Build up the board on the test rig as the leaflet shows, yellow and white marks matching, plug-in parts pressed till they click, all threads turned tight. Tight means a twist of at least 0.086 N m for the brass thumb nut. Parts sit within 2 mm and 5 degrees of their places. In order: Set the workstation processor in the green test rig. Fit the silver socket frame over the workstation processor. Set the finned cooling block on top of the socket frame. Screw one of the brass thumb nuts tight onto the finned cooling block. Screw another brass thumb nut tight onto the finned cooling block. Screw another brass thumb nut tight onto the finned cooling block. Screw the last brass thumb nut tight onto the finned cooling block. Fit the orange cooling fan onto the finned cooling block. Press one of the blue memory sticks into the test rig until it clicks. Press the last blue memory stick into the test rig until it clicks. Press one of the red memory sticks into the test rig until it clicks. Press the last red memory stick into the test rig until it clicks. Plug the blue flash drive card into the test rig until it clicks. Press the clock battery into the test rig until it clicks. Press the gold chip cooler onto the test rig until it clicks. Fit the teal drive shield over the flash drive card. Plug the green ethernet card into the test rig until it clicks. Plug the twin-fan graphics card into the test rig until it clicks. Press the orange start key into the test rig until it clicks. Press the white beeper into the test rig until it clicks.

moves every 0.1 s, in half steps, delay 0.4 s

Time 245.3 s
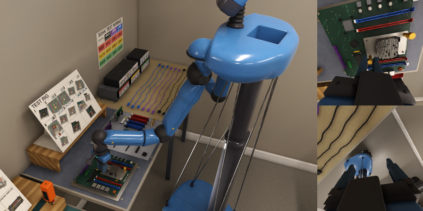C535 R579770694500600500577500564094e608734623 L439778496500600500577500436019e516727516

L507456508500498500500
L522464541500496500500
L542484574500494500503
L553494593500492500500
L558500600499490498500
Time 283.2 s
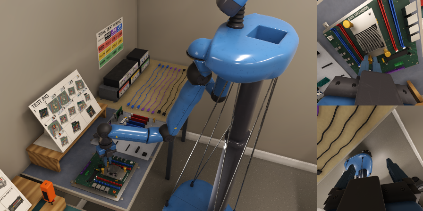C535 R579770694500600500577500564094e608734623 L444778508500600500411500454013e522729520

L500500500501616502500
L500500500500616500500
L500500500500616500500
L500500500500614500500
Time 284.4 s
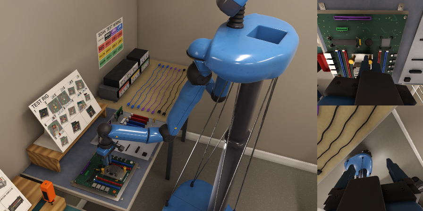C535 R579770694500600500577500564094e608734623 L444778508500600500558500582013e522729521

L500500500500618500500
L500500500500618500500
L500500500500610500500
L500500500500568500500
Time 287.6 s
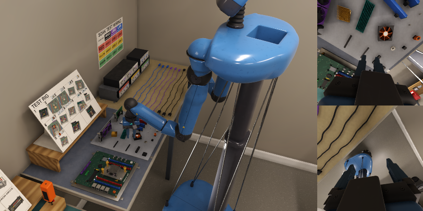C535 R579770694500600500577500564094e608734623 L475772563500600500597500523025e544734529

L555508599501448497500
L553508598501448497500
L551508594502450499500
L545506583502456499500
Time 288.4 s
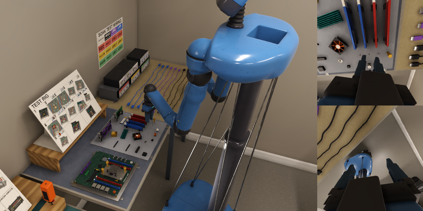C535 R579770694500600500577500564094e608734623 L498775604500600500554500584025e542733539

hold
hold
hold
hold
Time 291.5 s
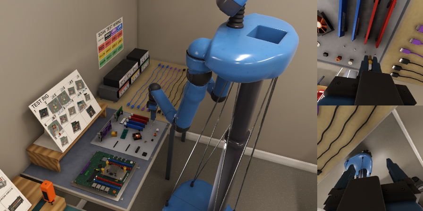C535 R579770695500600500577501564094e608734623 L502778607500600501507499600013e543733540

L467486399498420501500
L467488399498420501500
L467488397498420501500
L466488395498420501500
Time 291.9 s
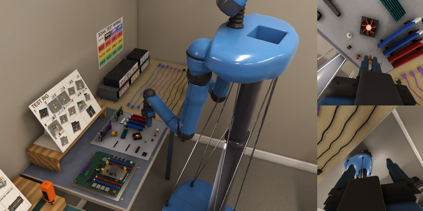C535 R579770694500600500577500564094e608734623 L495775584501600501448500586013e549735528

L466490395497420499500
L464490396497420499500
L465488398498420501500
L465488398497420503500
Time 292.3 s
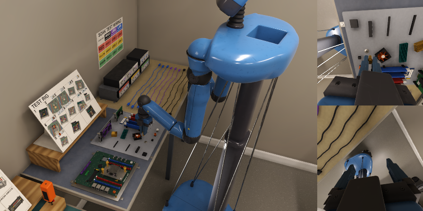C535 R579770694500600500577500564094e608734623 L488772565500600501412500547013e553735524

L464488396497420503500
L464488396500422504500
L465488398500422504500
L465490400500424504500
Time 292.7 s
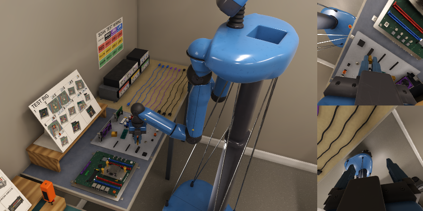C535 R579770694500600500577500564094e608734623 L481770542500600501401500486013e555735524

L467490410499428503500
L472492421499432503500
L475494424498440501500
L474498422500448500500
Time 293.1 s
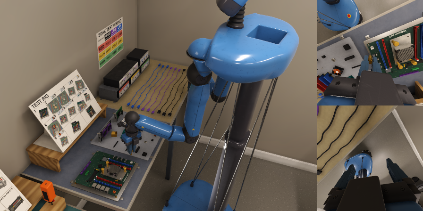C535 R579770694500600500577500564094e608734623 L474767519497600501426498432013e552735525

L476514428502452495500
L482528438503454492500
L486530454500464496500
L490524469499476498500
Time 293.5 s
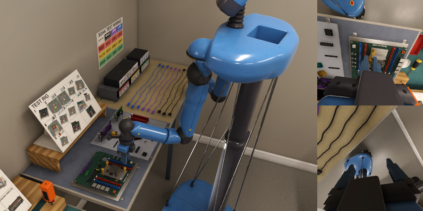C535 R579770694500600500577500564094e608734623 L467766499496600499472498404013e541734522

L494512485500488500500
L499502496500496500500
hold
hold
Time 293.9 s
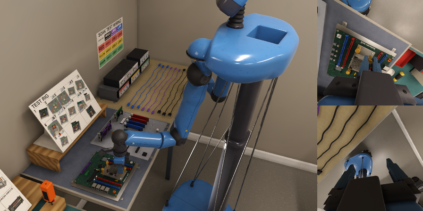C535 R579770694500600500577500564094e608734623 L464772489500600501498501400013e536733519

hold
hold
hold
L503512501
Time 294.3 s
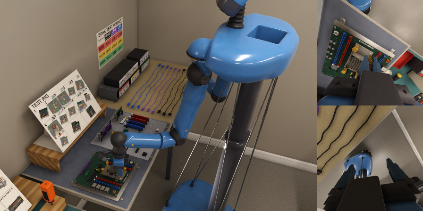C535 R579770694500600500577500564094e608734623 L463772488500600500502500400013e535733518

L504524500
L503524501
L501516502
L500508500
L501504502500500500500
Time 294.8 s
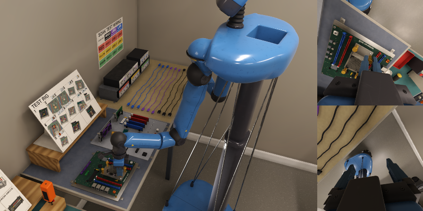C535 R579770694500600500577500564094e608734623 L464774488501600501502501400013e535733518

hold
hold
L501504502500548500500
L501504502500598500500
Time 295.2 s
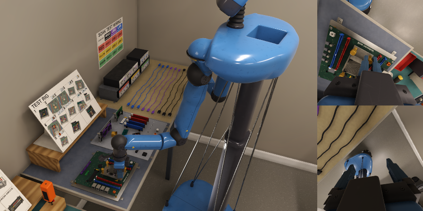C535 R579770694500600500577500564094e608734623 L464777488500600500502500400013e536733518

L501502502500614500500
L501502502500616500500
L501502502500616500500
L501502502500614500500
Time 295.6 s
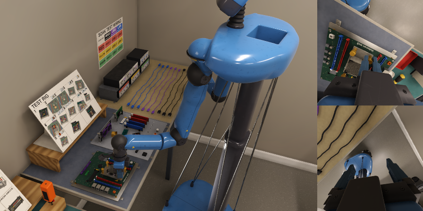C535 R579770694500600500577500564094e608734623 L464777488500600500487500401013e536733518

L501502502500616500500
L501502502500616500500
L501502502500616500500
L501502502502616499500
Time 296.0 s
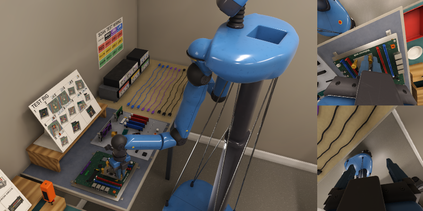C535 R579770694500600500577500564094e608734623 L464777488500600500416500446013e536733518

L501502502502616499500
L501502502500616500500
L501502502500616500500
L501502502502616499500
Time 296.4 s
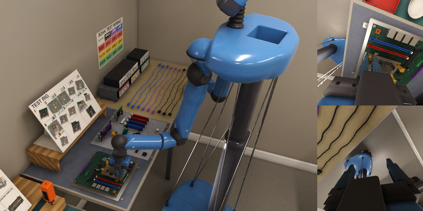C535 R579770694500600500577500564094e608734623 L464777488500600500409500541013e536733518

L501502502502616499500
L501502502500616500500
L501502502500616500500
L501502502502614499500
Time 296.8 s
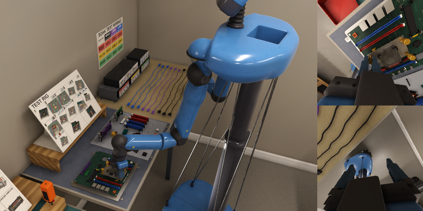C535 R579770694500600500577500564094e608734623 L464777488500600499463501593013e536733519

L501502502500616500500
L501502502500616500500
L501500502500614500500
L501500502500614500500
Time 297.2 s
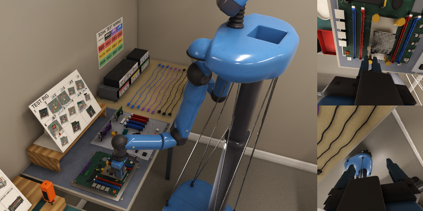C535 R579770694500600500577500564094e608734623 L464777488500600500548500588013e536733518

L501500502500616500500
L501500502500616500500
L501500502500614500500
L501500502500606500500
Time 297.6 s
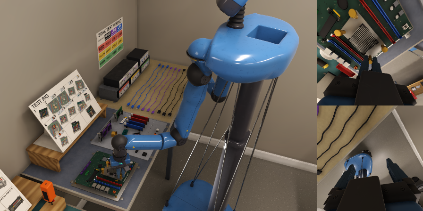C535 R579770694500600500577500564094e608734623 L464777488500600500600500508013e536733518

L501500502500566500500
L501500502500524500500
hold
hold
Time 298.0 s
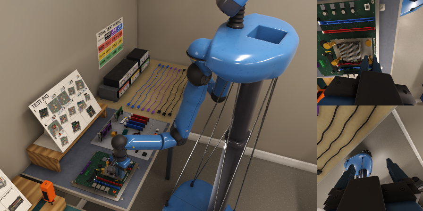C535 R579770694500600500577500564094e608734623 L464777488500600500577500436013e536733518

L501500502500498500510
L501500502500498500505
L501500502500500500500
hold
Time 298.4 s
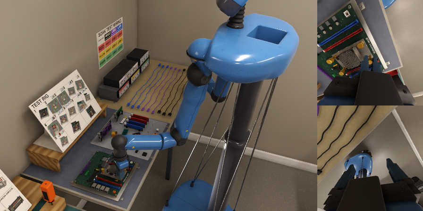C535 R579770694500600500577500564094e608734623 L464777488500600500555500416013e536733518

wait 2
L500500500500492500500
L499500498500450500500
L499500498500406500500
L500498500500388500500
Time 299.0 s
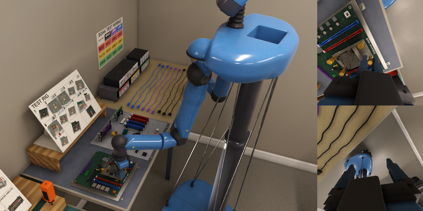C535 R579770694500600500577500564094e608734623 L464777488500600500555500416018e536733519

L500498500500384500500
L502500499500384500500
L502500499500384500500
L500500500500386500500
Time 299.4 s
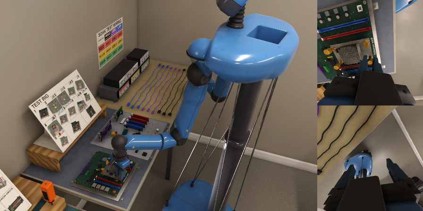C535 R579770694500600500577500564094e608734623 L464777488500600500588500452018e536733518

L500500500500386500500
L500498500500384500500
L500498500502384499500
L500500500502386499500
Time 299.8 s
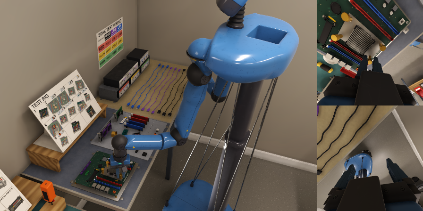C535 R579770694500600500577500564094e608734623 L464777488500600500596500527018e536733519

L500500500500386500500
L500500500500384500500
L500500500500384500500
L500500500500384500500
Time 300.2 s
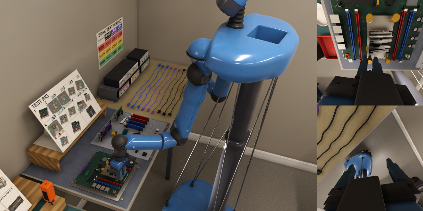C535 R579770694500600500577500564094e608734623 L464777488500600500539500592018e536733518

L500500500500384500500
L502498499500384500500
L502498499502384499500
L500500500502386499500
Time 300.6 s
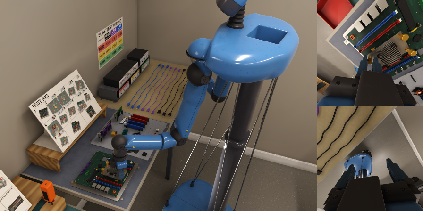C535 R579770694500600500577500564094e608734623 L464777488500600500454500589018e536733518

L500500500500384500500
L500500500500384500500
L500500500500384500500
L500500500500384500500
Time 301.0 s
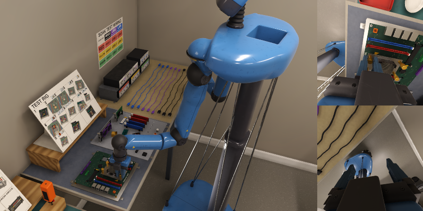C535 R579770694500600500577500564094e608734623 L464777488500600500400500509018e536733518

L500500500500392500500
L500498500500434500500
L500498500500478500500
hold
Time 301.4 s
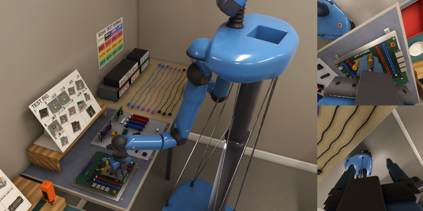C535 R579770694500600500577500564094e608734623 L464777488500600500423500436018e536733518

hold
L500500500500500500482
hold
hold
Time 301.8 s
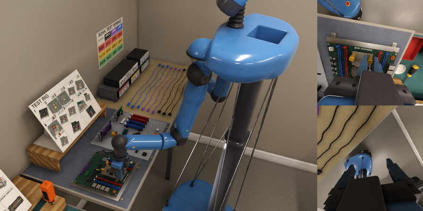C535 R579770694500600500577500564094e608734623 L464777488500600500465500406018e536733518

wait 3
L500500500500528500500
L500500500500574500500
L500500500500604500500
L500500500500614500500
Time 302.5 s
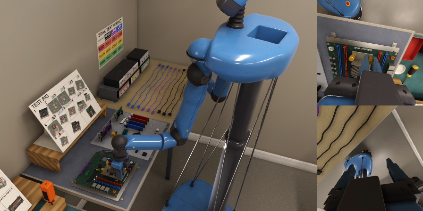C535 R579770694500600500577500564094e608734623 L464777488500600500465500406013e536733518

L500500500500616500500
L500500500500616500500
L500500500500616500500
L501500502500616500500
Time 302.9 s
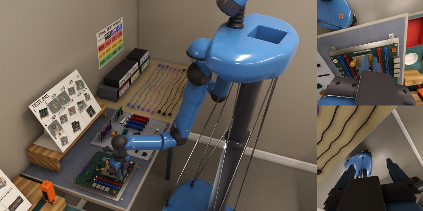C535 R579770694500600500577500564094e608734623 L464777488500600500426500433013e536733518

L501500502500616500500
L500500500500616500500
L500500500500616500500
L500500500500616500500
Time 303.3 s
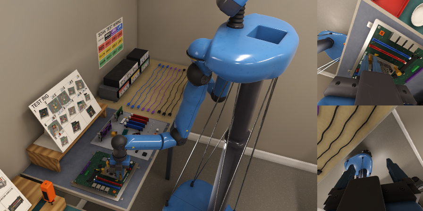C535 R579770694500600500577500564094e608734623 L464777488500600500404500527013e536733518

L500500500500616500500
L500500500501616502500
L500500500500614500500
L501500502500614500500
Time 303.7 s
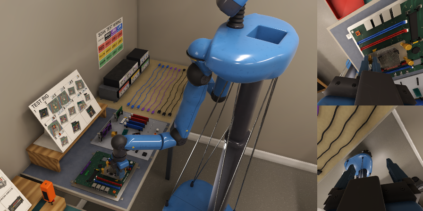C535 R579770694500600500577500564094e608734623 L464777488501600500450500587013e536733518

L500500500500616500500
L500500500500616500500
L502500499500616500500
L500500500500616500500
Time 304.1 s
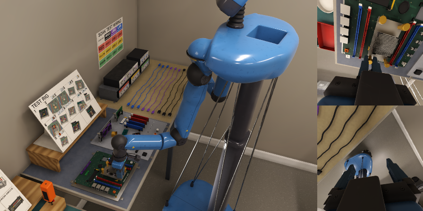C535 R579770694500600500577500564094e608734623 L464777488500600500536500593013e536733518

L500500500500614500500
L500500500500614500500
L500500500500616500500
L500500500500616500500
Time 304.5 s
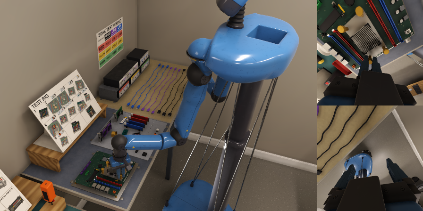C535 R579770694500600500577500564094e608734623 L464777488500600500595500530013e536733518

L500500500500590500500
L500500500500542500500
hold
hold
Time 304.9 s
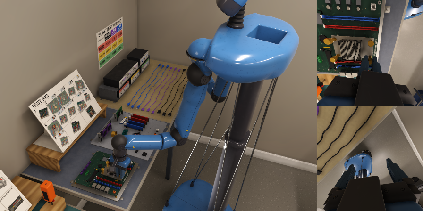C535 R579770694500600500577500564094e608734623 L464777488500600500577500436013e536733518

L500500500500500500510
L500500500500500500505
hold
hold
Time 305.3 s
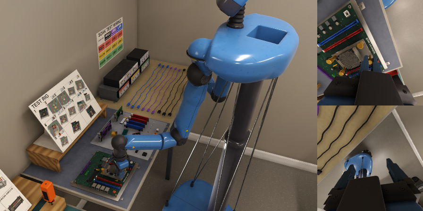C535 R579770694500600500577500564094e608734623 L464777488500600500555500416013e536733518

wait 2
L502500499500492500500
L502500499500452500500
L500498500500408500500
L500498500500388500500
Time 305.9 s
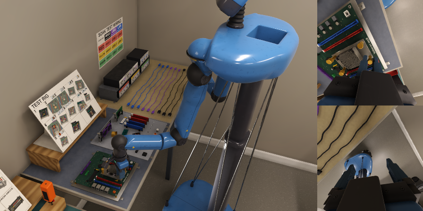C535 R579770694500600500577500564094e608734623 L464778488500600500555500416018e536733518

L500500500500384500500
L500500500500384500500
L500500500500384500500
L500498500500386500500
